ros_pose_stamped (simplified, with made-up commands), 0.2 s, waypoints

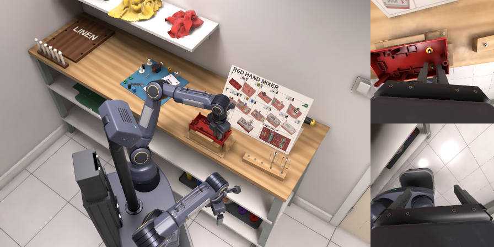R 296 -242 68, 0 0 -100, -1 -100 0, 110. L 437 100 96, 0 1 -100, 38 -93 -1, 20. Base. Camera 17 -838 1484, 17 60 -79, 95 -30 -2
right_pose: {position: {x: 0.2961, y: -0.2416, z: 0.0678}, orientation: {x: -1.000, y: 0.004, z: 0.000, w: 0.002}}
right_gripper: {position: 0.1100}
left_pose: {position: {x: 0.4373, y: 0.1001, z: 0.0956}, orientation: {x: -0.981, y: -0.192, z: 0.001, w: 0.003}}
left_gripper: {position: 0.0203}
base: {forward: 0.0000, left: 0.0000, turn_left: 0.000}

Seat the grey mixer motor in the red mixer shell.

right_pose: {position: {x: 0.2960, y: -0.2417, z: 0.0678}, orientation: {x: -1.000, y: 0.004, z: 0.000, w: 0.002}}
left_pose: {position: {x: 0.4348, y: 0.1090, z: 0.1202}, orientation: {x: -0.981, y: -0.192, z: -0.003, w: 0.002}}
base: {forward: 0.0001, left: -0.0001, turn_left: -0.001}
